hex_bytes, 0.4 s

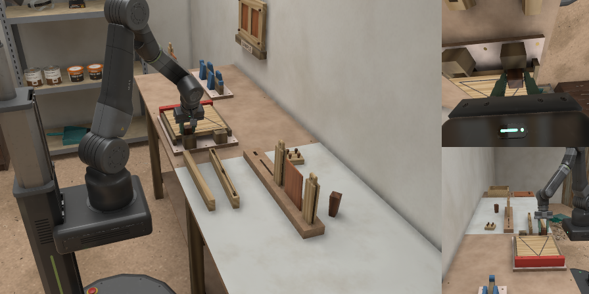R -140 780 1504, -12 92 38, -95 0 -31, 37. Base. Camera 864, 0 50 87, 100 1 0

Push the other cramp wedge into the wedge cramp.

8017FD7EC800800800949800800800
